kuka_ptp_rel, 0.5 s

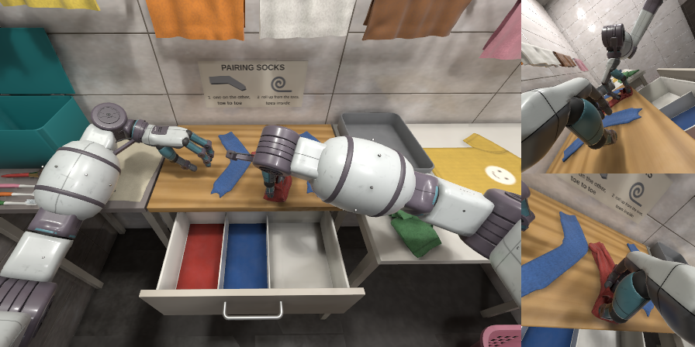R joints 81 34 -71 117 31 -100 88, 652 -39 865, -7 3 -100, 95 -29 -8, 38, tips 22 28 153, 30 87 154, 6 87 154. L joints 56 33 -16 86 103 -87 -69, 707 187 901, 0 -50 -86, 0 86 -50, 36, tips 21 -30 154, 30 -86 155, 6 -86 155. Torso joints 453. Base. Head 0 48. Camera 208 0 1409, 67 0 -74, 0 -100 0

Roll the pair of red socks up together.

R: PTP_REL {A1 0.29, A2 -0.48, A3 2.74, A4 -3.04, A5 6.83, A6 -0.04, A7 -2.60}
R: GRIP(32.9)
R: SET_thumb({thumb_x 0.2, thumb_y 2.7, thumb_z 0.2})
R: SET_index({index_x 0.0, index_y -2.1, index_z -0.1})
R: SET_middle({middle_x 0.0, middle_y -2.3, middle_z -0.3})
L: GRIP(36.5)
